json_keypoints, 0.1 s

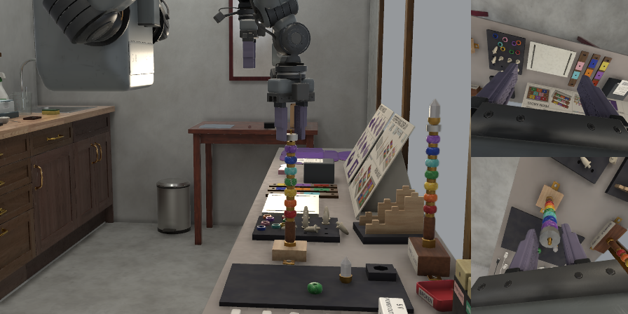R 414 21 1080, 0 0 -100, 83 56 0, 38. L 295 445 1233, 0 0 -100, 0 100 0, 94. Base. Camera 409 -1334 1242, -9 98 -15, 100 9 0
{"right": {"points": [413.9, 20.8, 1200.0, 390.2, 4.3, 1080.0, 438.3, 37.0, 1080.0]}, "left": {"points": [295.4, 445.5, 1353.4, 295.4, 502.5, 1233.4, 295.4, 388.5, 1233.4]}, "base": [0.0, 0.0, 0.000]}

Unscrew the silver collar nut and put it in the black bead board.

{"right": {"points": [414.0, 21.0, 1200.0, 385.4, 17.0, 1080.0, 443.1, 24.3, 1080.0]}, "base": [-0.2, -0.1, -0.001]}
